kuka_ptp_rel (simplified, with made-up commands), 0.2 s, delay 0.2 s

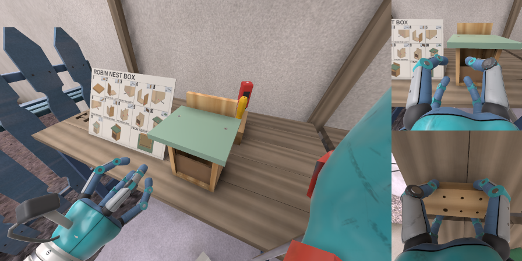R joints -64 10 16 127 -147 74 -96, -40 -403 877, -2 9 -100, -37 -93 -7, 84, tips 0 -49 123, 47 0 123, 0 48 123, -46 0 123. L joints 20 25 -70 98 -114 -12 -83, 336 -71 1019, 43 -90 0, -64 -30 71, 46, tips 0 30 123, 30 0 123, 0 -29 123, -29 0 123. Torso joints 644. Base. Head -42 38. Camera 139 -58 1251, 59 -53 -62, -67 -74 0

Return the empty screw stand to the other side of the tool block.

R: PTP_REL {A1 -0.57, A2 1.95, A3 1.89, A4 2.82, A5 2.34, A6 2.53, A7 1.11}
R: GRIP(68.8)
L: GRIP(45.8)
